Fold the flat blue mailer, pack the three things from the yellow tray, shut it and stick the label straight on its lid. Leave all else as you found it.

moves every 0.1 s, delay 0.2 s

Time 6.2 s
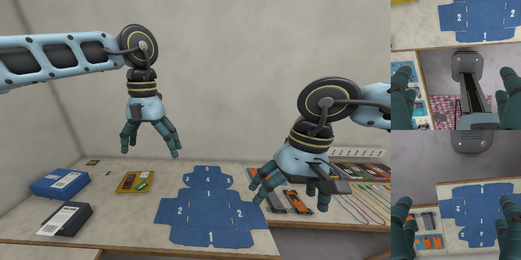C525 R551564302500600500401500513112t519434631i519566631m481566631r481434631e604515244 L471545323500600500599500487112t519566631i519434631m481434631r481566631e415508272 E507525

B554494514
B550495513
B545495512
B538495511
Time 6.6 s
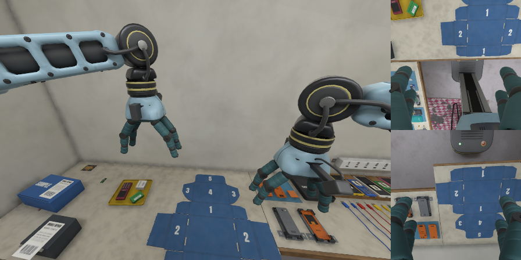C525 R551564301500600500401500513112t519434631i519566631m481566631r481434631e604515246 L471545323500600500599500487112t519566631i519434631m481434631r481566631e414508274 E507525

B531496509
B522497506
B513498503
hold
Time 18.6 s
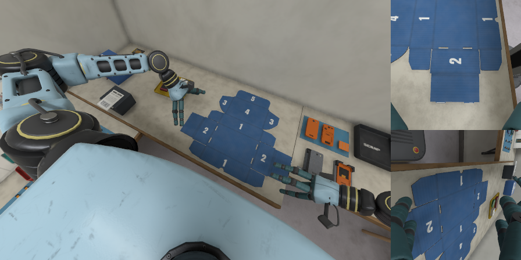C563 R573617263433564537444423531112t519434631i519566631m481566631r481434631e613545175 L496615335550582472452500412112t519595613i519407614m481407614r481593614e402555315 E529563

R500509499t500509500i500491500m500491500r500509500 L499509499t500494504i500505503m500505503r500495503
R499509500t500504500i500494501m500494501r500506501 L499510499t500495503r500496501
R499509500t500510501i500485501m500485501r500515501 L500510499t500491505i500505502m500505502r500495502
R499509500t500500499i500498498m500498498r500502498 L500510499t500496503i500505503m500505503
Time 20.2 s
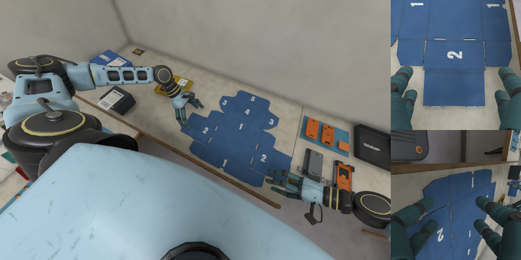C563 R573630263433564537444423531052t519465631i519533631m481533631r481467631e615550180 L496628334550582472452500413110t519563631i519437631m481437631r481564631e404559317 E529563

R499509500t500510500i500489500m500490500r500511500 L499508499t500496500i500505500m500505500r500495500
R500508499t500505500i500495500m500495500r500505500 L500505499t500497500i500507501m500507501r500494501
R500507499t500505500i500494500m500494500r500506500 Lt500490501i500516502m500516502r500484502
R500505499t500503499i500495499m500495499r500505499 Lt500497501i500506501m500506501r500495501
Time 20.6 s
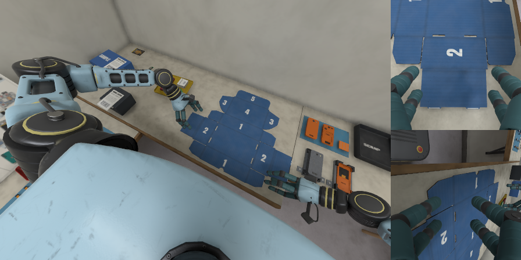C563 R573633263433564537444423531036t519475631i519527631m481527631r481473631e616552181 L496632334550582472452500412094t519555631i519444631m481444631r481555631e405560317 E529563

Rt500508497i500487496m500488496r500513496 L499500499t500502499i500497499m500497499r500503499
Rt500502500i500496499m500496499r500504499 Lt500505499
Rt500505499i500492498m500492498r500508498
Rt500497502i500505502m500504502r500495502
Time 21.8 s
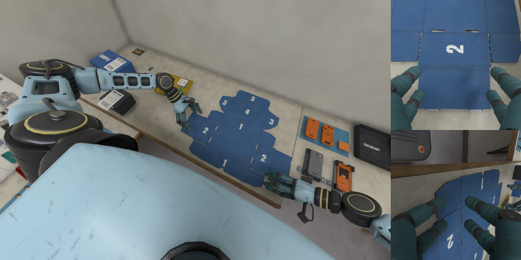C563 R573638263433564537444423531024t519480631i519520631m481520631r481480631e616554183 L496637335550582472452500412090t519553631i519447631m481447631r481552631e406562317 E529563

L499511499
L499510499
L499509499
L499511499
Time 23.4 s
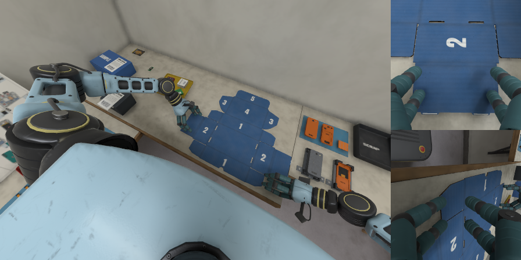C563 R573640263433564537444423531024t519480631i519520631m481520631r481480631e616555185 L496642336550582473452500412090t519553631i519447631m481447631r481553631e408565319 E529563

Lm500498501
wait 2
R500502502
R500506503 Lm500497500
R499508504
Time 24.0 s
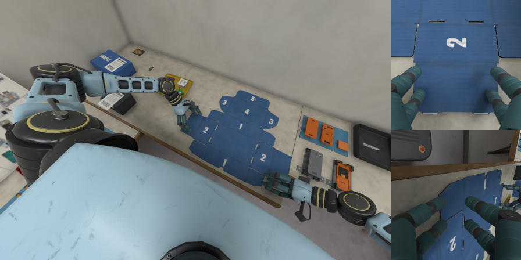C563 R573639263433564537444423531024t519480631i519520631m481520631r481480631e617555185 L496642337550582473452500412090t519553631i519447631m481448632r481553632e408565319 E529563

R498507504 Lr500499500
R497505504 Lr500499500
R496502504500500500500 Lr500499500
R495501505 Lr500500501
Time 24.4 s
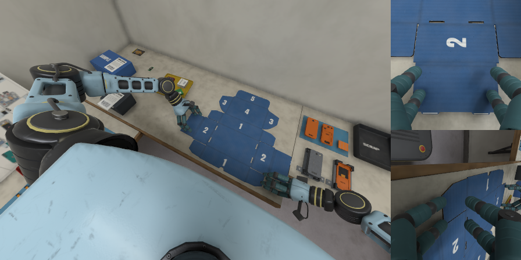C563 R573642264433564537444423531024t519480631i519520631m481520631r481480631e617557187 L496642337550582473452500412090t519553631i519447631m481448632r481553631e408565319 E529563

R495500505 Lm500497500r500500501
hold
hold
R497499503 Lm500497499
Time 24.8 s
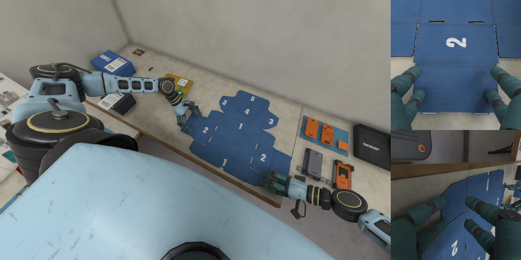C563 R571642265433564537444423531024t519480631i519520631m481520631r481480631e617558187 L496642337550582473452500412090t519553631i519447631m481447632r481553631e408565319 E529563

R497497503r500501500
R497494503 Lm500496499
R497492503
R496489503t500502500 Lm500496500
R495487504r500503499
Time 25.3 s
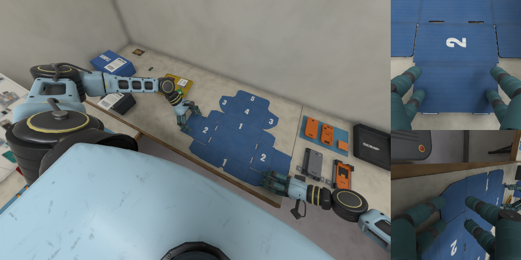C563 R571641265433564537444423531025t519479631i519520631m481520631r481478632e617557187 L496642337550582473452500412090t519553631i519447631m481447631r481553631e408565319 E529563

R493484505
R491482506t500503500
R487480508r500503499
R484480510t500503499r500503499
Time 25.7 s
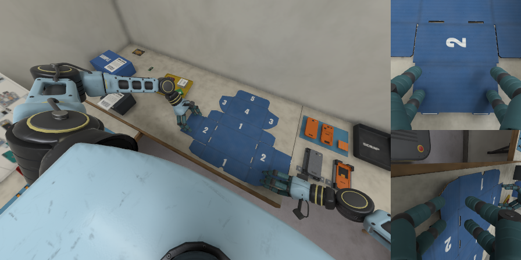C563 R571638265433565537443424531025t519478631i519520631m481520631r481478631e617555186 L496642337550582472452500412090t519553631i519447631m481447631r481553631e408565319 E529563

R482482511r500501500
R482486511t500502500r500499501 Lr500501500
R489492507
R500498501r500497501
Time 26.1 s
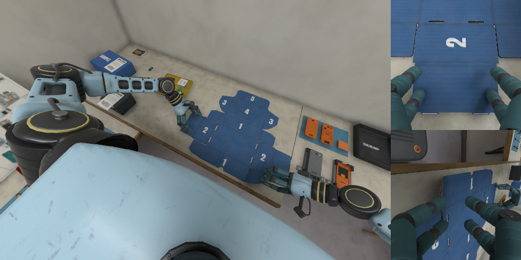C563 R567631268433565537443424531023t519481630i519520631m481520631r481482630e616554185 L496642337550582472452500413090t519553631i519447631m481447631r481553631e408565319 E529563

R510504496
R517508492t500499500 Lm500495501
R518514492t500498500
R516519493
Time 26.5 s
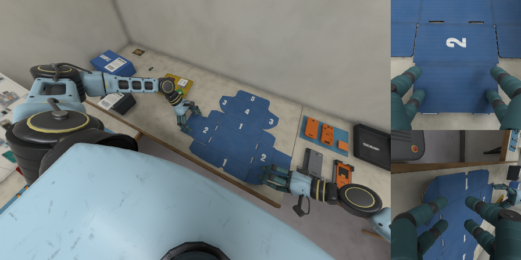C563 R565629268433564537444423531022t519482631i519520631m481520631r481481631e617553184 L496642336550582473452500412090t519553631i519447631m481447631r481553631e408565319 E529563

R512521495
R510519497
R506514498 Lm500495499r500501501
hold
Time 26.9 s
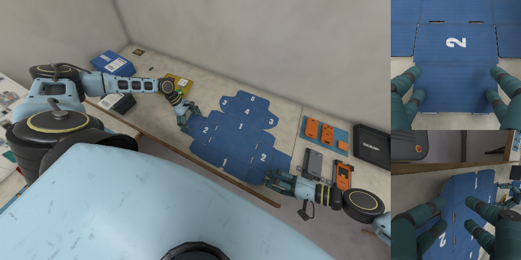C563 R572634265433564537444423531024t519480631i519520631m481520631r481480631e616554184 L496642337550582473452501412090t519553631i519447631m481447632r481553631e408565319 E529563

hold
hold
Lm500495499
hold
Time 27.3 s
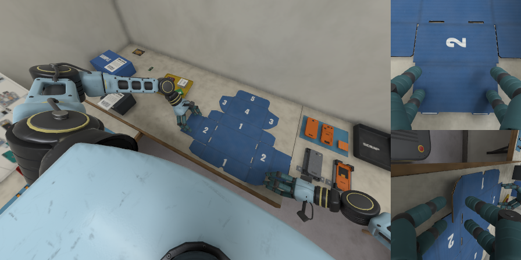C563 R573638264433564537444423531024t519480631i519520631m481520631r481480631e617555185 L496642336550582473452500412090t519553631i519447631m481447632r481553631e408565319 E529563

R499501502 Lr500502501
R495503502
R491506503t500501500i500499500r500501500 Lm500495499
R487507504
R486507505i500498499m500498499r500502499
R486506506t500504499i500493498m500492498r500507498
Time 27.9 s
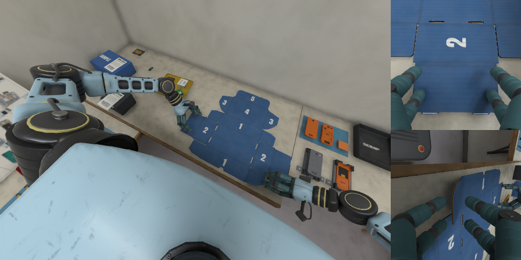C563 R572639264433564537444423531024t519480631i519520631m481520631r481480631e617555185 L496642336550582473452500412090t519553631i519447631m481447631r481553631e408565319 E529563

R487505506t500501500i500499500m500499500r500501500 Lr500501500
R487504506499500499500t500503499i500496499m500496499r500504499
R488503505499500498500t500506499i500492498m500493498r500508498
R488501505499500497500t500508497i500489496m500489496r500512496
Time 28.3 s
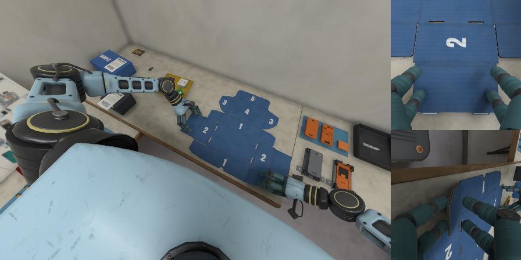C563 R568641265433564537444423531018t519483631i519516630m481516630r481483630e617558187 L496642336550582472452500413090t519553631i519447631m481447631r481553631e408565319 E529563

R489500504499500498500i500490497m500490497 Lm500494499
Rm500494498
R496500502t500503500i500495499m500495499r500506499 Lm500494500
Rr500506498
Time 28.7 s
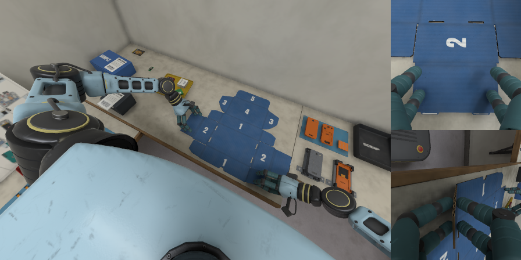C563 R564642267434566537442425531003t519489629i519508628m481509628r481491628e617559189 L496642336550582473452500412090t519553631i519447631m481447631r481553631e408565319 E529563

hold
Ri500496498
hold
hold
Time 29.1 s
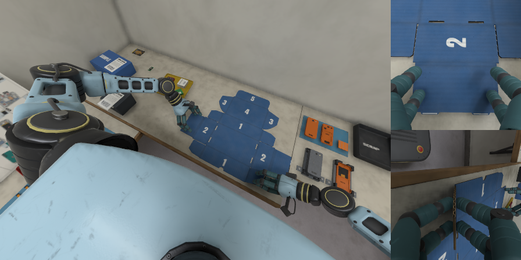C563 R564641267435566537442425532000t519491629i519507628m481507628r481491628e617559189 L496642337550582473452500412090t519553631i519447631m481447631r481553631e408565319 E529563

R498499503494501503500
R499497505489502506500m500496498
R502495508483504511500 Lr500502501
R504493510479505515500e504506518 Lm500494499
R505493511477507518500i500497499r500504499
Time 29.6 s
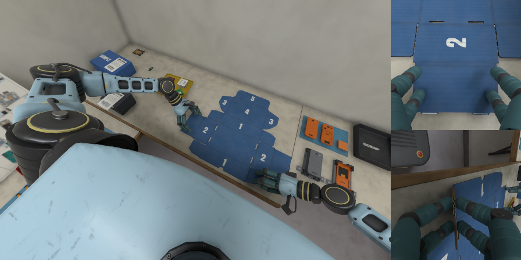C563 R564641267432566533446425538000t519490629i519506628m481507628r481492628e617560190 L496642337550582473452500412090t519553631i519447631m481447631r481553631e408565319 E529563

R506494511476508520500t500504498m500494497
R507496511477510521500i500499500r500503499 Lr500502500
R508497510478511521500t500506497m500492497r500502499
R508499509479513521500i500498499r500501500 Lm500494499
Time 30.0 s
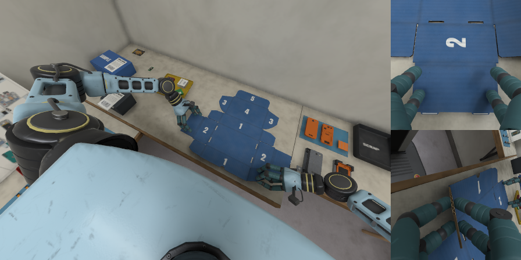C563 R565639270422558522465429561001t519488630i519505627m481510629r481494628e619562195 L496642336550582473452500412090t519553631i519447631m481447631r481553631e408565319 E529563

R507500509479514521500 Lr500503500
R506501508479515520500r500503499
R505501507479516519500
R504502506479517519500
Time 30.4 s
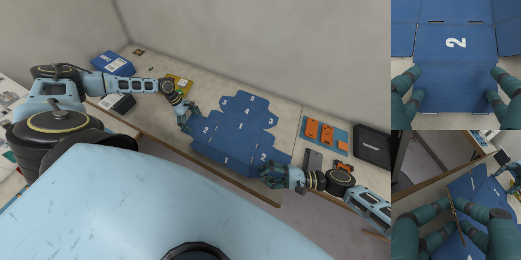C563 R568638272412543522491441580001t518487630i519504627m481512630r481495628e618567200 L496643336550582473452500412090t519553631i519447631m481447631r481552631e408565319 E529563

R503502505478518518500e496510495
R502502505478519517500t500506498i500500501m500488494e495511491
R501502504477520516500e494510486 Lr500503500
R500502504477520515500e494507484
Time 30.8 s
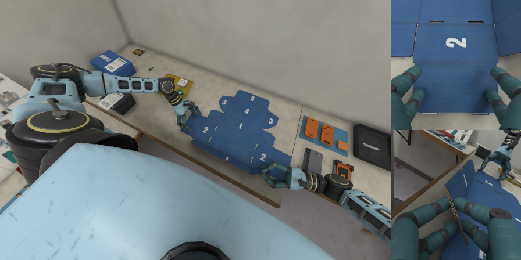C563 R569638273409529530518463591000t518488629i519504627m481514631r481497627e617570201 L496642337550582473452500412090t519553631i519447631m481447631r481553631e408565319 E529563

R500502504477520514500e494504483
R499501504477520513500e495501482
R499501504476520512500i500499499m500485493e495499481 Lr500503500
R498500504475520511500e495498480 Lm500493500
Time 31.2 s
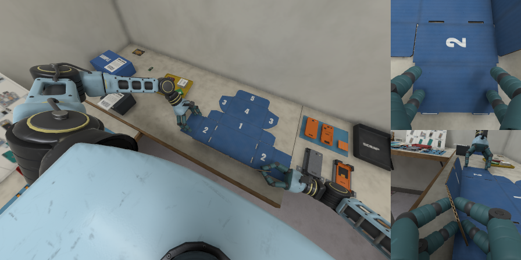C563 R570638274412522543542491590000t518488628i519505628m481514631r481497627e615573196 L496643337550582473452500412090t519553631i519447631m481447631r481553631e408565319 E529563

R498500504475519511500e496495481
R498499505475519510500e497493483
R498499506474519509500e499490486
R498499507473518508500e500488488 Lr500504500
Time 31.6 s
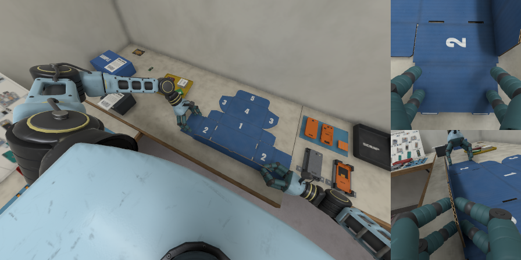C563 R571638275420524555560522577000t518489628i519505628m481512630r481496627e614572190 L496642337550582473452500412090t519553631i519447631m481447631r481553631e408565319 E529563

R498499507473517508500t501503500i499498499e501488491
R499499508473516508500e501490494
R499499510473515508500e502492498
R501501512472512510500 Lm500494499
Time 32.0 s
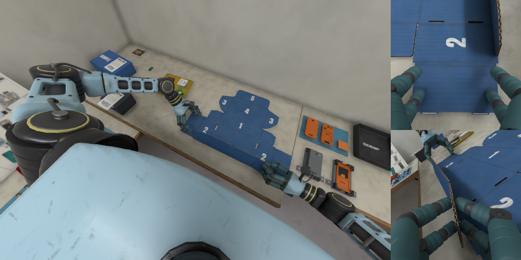C563 R571638277430535562570548552000t519489629i519505628m481511629r481496627e613569186 L496642337550582473452500412090t519553631i519447631m481447632r481552631e407565319 E529563

R502503513473509512500
R503504512476506513500 Lr500505500
R502504510482504511500
R500502506492501504500 Lm500494498
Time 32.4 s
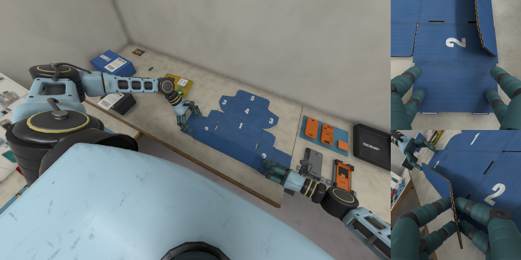C563 R572638279433545558568569525000t519489629i519505628m481510629r481495627e614567186 L496642337550582473452500412090t519553631i519447631m481447631r481552631e408565319 E529563

R497499501504499497500
R495497497515497490500t500505498i499500500r500503499
R493496494523496486500 Lm500494499
R494497493528492486500
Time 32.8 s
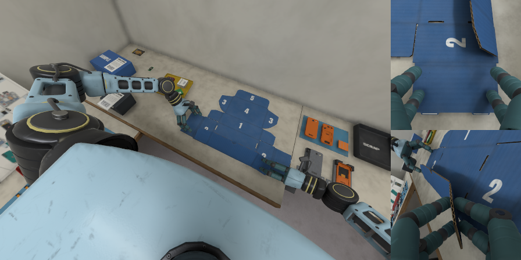C563 R572639280432546556566573520000t519489629i519505627m481510629r481495627e614568188 L496642337550582473452500412090t519553631i519447631m481447631r481553631e408565319 E529563

R495499493530487489500t500503499i500498499e489515488 Lm500494500
R497500495531483491500r500504498e484528490
R498501496530481491500e479536490 Lr500505500
R499502497529481490500e477539494
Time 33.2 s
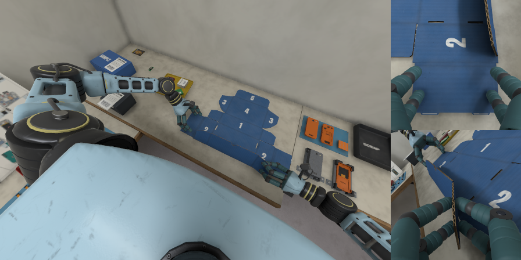C563 R571637277431537562571552547000t519490629i519506628m481509628r481494628e613568184 L496642337550582473452500412090t519553631i519447631m481447631r481553631e408565319 E529563

R499502497528480490500
R499502498528479489500
R499501499526479488500
R499501500522482489500
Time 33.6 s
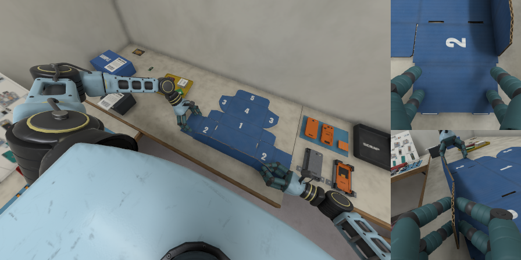C563 R570638275421525556561523576000t519490629i519506628m481509628r481494628e606580182 L496642337550582473452500412090t519553631i519447631m481447631r481553631e408565319 E529563

R499501500516487491500 Lm500495500
R499500501510492495500m500491496r500506498
R499500501 Lr500505499
Rr500506497
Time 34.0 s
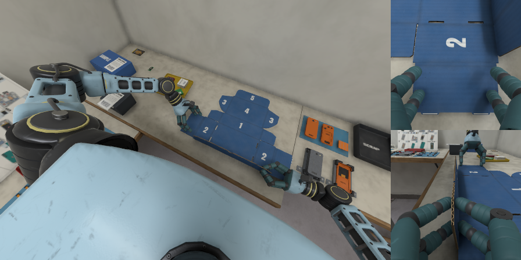C563 R570638274414522546547497588000t519490629i519506628m481509628r481494628e604586185 L496642336550582473452500412090t519553631i519447631m481447631r481553631e408565319 E529563

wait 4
R499501501
hold
Lr500505500
Ri500498500
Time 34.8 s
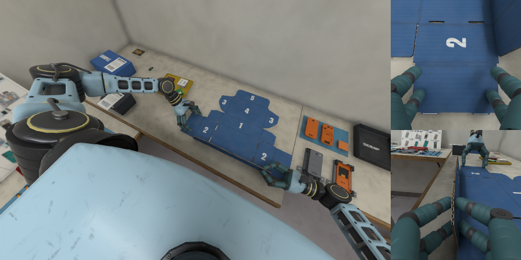C563 R570638274413522544544493590000t519490629i519506628m481509628r481494628e604587186 L496642337550582473452500412090t519553631i519447631m481447631r481553631e408565319 E529563

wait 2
Rt500501500i500499500m500495498r500503499 Lm500494499
Rt500501500i500500499m500499500r500501500
R503500500t500498500i500502500m500502500r500498500
R509500498501499499500
R518500494502498498500
R527499490504497497500t500498500i500503500m500502500r500497500
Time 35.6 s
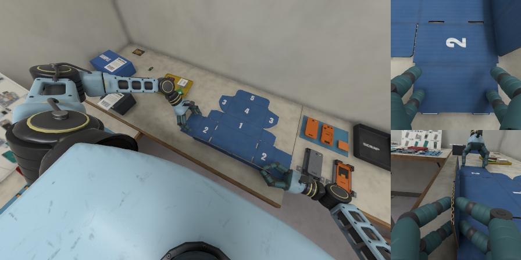C563 R570638274413522544544493590002t519489629i519507628m481510629r481493628e604587186 L496642337550582473452500412090t519553631i519447631m481447631r481553631e408565319 E529563

R532499491499499498500t500496500i500504500m500504500r500496500
R531497498491503501500m500503500
R524496507481509504500i500506501m500504501r500495501 Lm500495499
R518494515475513507500t500497501i500507502m500504501r500494502
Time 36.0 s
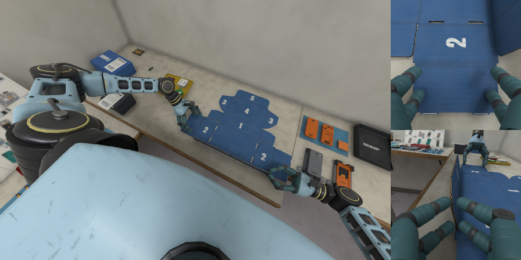C563 R578638271413523543541489590008t519486629i519510628m481512629r481490628e605585186 L496642337550582473452500412090t519553631i519447631m481447631r481553631e408565319 E529563

R513494519471516508500i500507502m500505501r500494502
R511494521470516508500t500497501m500504501r500495502
R510494521470517508500i500503501m500503501
R510494521470517508500i500502501m500502501r500497501
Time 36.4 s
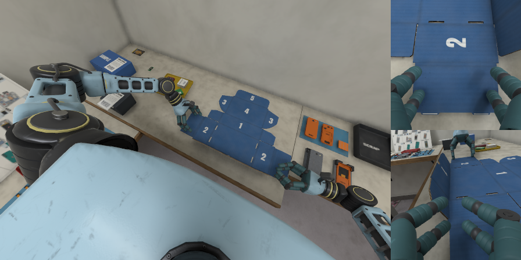C563 R585637273416528546550511586017t519482630i519515630m481516630r481485629e607582187 L496642337550582473452500412090t519553631i519447631m481447631r481553631e408565319 E529563

R510494522470517508500
R510494524469516507500 Lm500495500
R510496527469516507500i500501500
R510497530469516507500
